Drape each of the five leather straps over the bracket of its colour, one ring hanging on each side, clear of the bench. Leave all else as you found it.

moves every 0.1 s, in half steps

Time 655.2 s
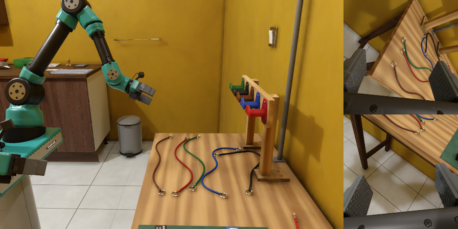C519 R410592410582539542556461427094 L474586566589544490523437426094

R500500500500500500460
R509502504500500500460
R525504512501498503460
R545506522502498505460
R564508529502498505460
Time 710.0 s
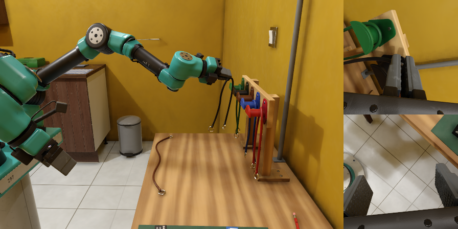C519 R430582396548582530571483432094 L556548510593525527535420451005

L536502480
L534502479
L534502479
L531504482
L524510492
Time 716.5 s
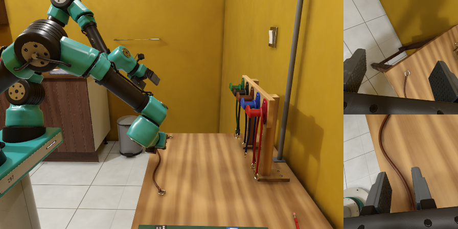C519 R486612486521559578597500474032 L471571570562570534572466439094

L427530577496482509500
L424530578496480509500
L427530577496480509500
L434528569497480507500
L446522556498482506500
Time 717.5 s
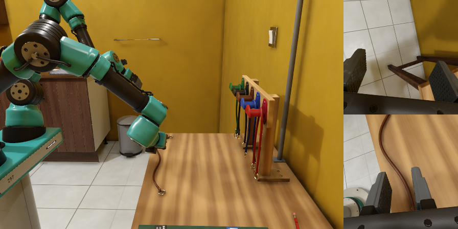C519 R486612486521559578597500474032 L447581595546577544587472459094

hold
R502514505
R506532511
R508544512
R507546509
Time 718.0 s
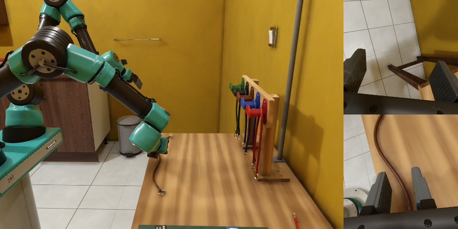C519 R487619488521559578597500474032 L447581595546577544587472459094

R502540505
R501528503
R500514500
R500504500
hold
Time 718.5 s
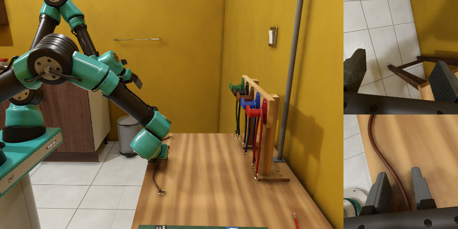C519 R487624488521559578597500474032 L447581595546577544587472459094

R500500500500500500468
hold
hold
hold
hold
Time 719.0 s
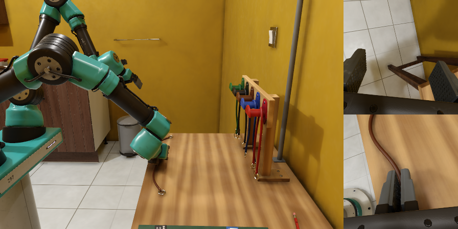C519 R487624488521559578597500474005 L447581595546577544587472459094

hold
R500496500
R500482500496500499500
R500466500491500496500
R501442498486500492500
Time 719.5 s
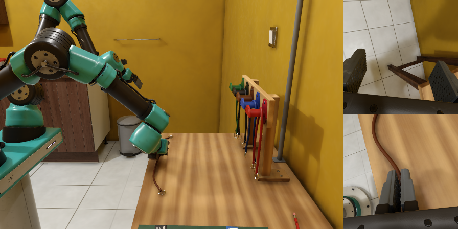C519 R487619488522562575597497474005 L447581595546577544587472459094

R501424498483502489500
R503410499482504486500
R503404497482504485500
R503406497484504485500
R503412499487506484500
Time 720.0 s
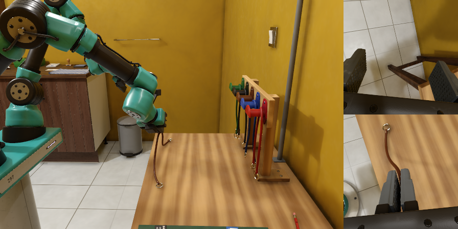C519 R488593488534569564594480472005 L447581595546577544587472459094

R503428499489506485500
R503438499492504488500
R503450499494504489500
R503456499495504490500
R502464501497504492500
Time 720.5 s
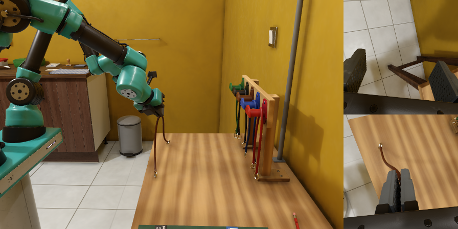C519 R488578487544569558590467470005 L447581595546577544587472459094

R502468501497502492500
R502472501498502495500
R500474500498502495500
R500476500498502495500
R503478499498502495500
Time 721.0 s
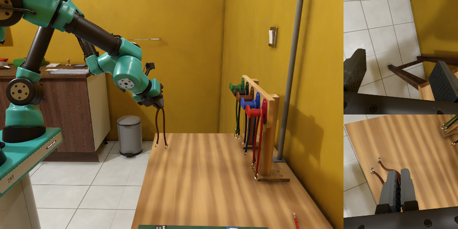C519 R489571487549568555587462469005 L447581595546577544587472459094

R503480499500502496500
R506478500498502493500
R517468500497504490500
R531460504499506487500
R556462505498510482500
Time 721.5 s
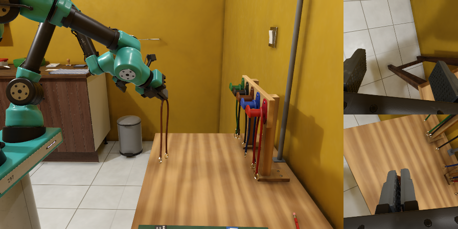C519 R494562488557563552582454466005 L447581595546577544587472459094

R577470507499512480500
R587474508499512480500
R590474507500514478500
R589474509502514477500
R589474509502512477500
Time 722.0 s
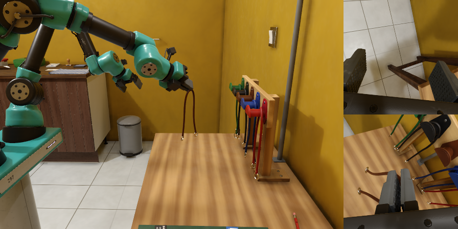C519 R518555490574551544567440457005 L447581595546577544587472459094

R583476509502510477500
R583476509504510478500
R581478508506510479500
R574480508506510479500
R554484504505508483500
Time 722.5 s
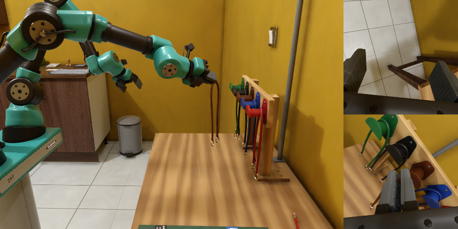C519 R539549492586534539551430449005 L447581595546577544587472459094

R537488504503504488500
R518494503500502494500
hold
hold
R500500500
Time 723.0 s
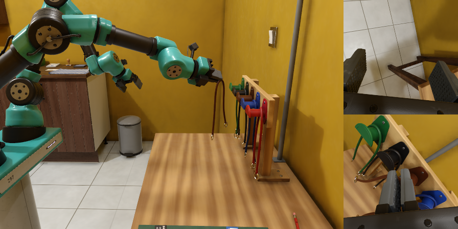C519 R542548492588530538547428448005 L447581595546577544587472459094

hold
hold
hold
hold
hold
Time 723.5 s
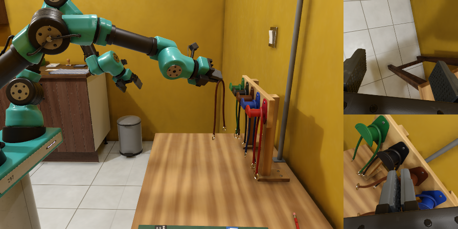C519 R542548492587530538547428448005 L447581595546577544587472459094

hold
R516502498
R533504493500502500500
R542508491
R545504490500504500500
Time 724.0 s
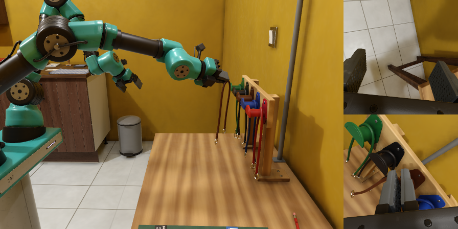C519 R550549491588530537547429448005 L447581595546577544587472459094

R544506485497506501500
R541504484
R540502481498504499500
R540502479
R538502480500502500500
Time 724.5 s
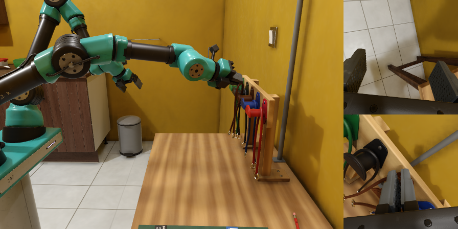C519 R561549486589532534546428448005 L447581595546577544587472459094

R533506483
R524512492
R519520501
R510524506
R504522506500500500510
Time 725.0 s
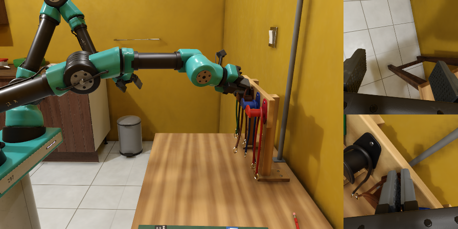C519 R566554485589532534546428447005 L447581595546577544587472459094

R501512503500500500509
hold
hold
hold
hold
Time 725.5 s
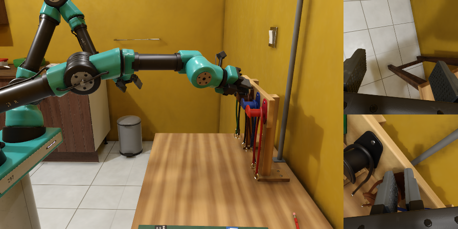C519 R566555485589532534546428447014 L447581595546577544587472459094

hold
hold
hold
hold
hold
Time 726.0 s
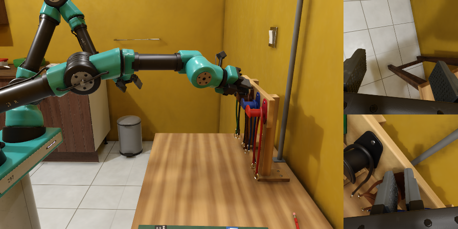C519 R566555485589532534546428447014 L447581595546577544587472459094

hold
hold
hold
hold
hold
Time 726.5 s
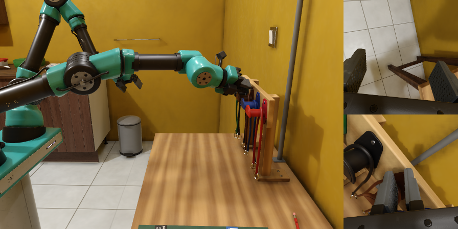C519 R566555485589532534546428447014 L447581595546577544587472459094

hold
hold
hold
hold
hold
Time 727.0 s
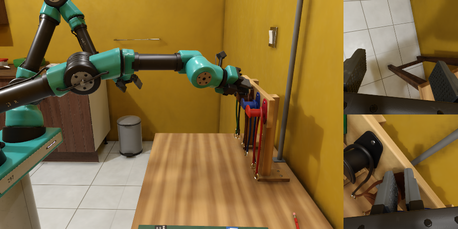C519 R566555485589532534546428447014 L447581595546577544587472459094

hold
hold
hold
hold
hold
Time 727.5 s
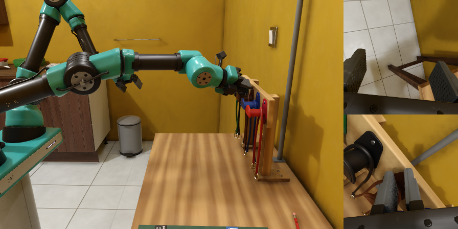C519 R566555485589532534546428447014 L447581595546577544587472459094

R497494501504502501500
R497486501509504504500
R496478499516504504500
R497476497517506507500
R495472496519508507500
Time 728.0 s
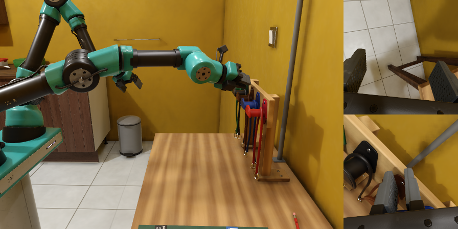C519 R565550485589532533546437437014 L447581595546577544587472459094

R491472501517506507500
R477480499513504505500
R461488500509504504500
R444492500506502502540
R430500503506498502540
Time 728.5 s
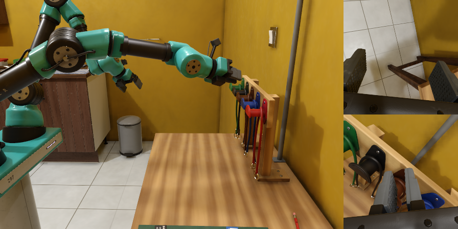C519 R555546485589531534546446430020 L447581595546577544587472459094

R418504502506496502540
R409512503507498503540
R406514504509502504540
R414514505509506506540
R434512504505506504540
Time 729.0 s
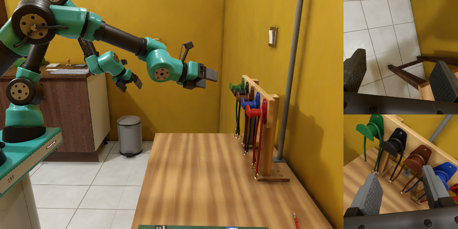C519 R532549486589531534546452425065 L447581595546577544587472459094

R452510503502506505533
R470508501500506504500
R488502504
hold
hold
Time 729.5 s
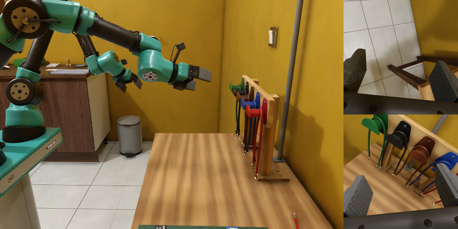C519 R526550486589532532544453423094 L447581595546577544587472459094

hold
hold
hold
hold
hold
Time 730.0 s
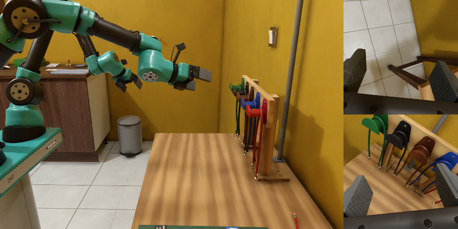C519 R526550486589532532544453423094 L447581595546577544587472459094

hold
hold
hold
hold
hold
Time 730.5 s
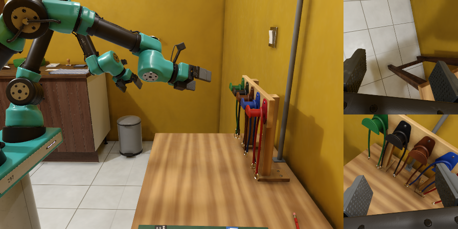C519 R526550486589532532544453423094 L447581595546577544587472459094

done
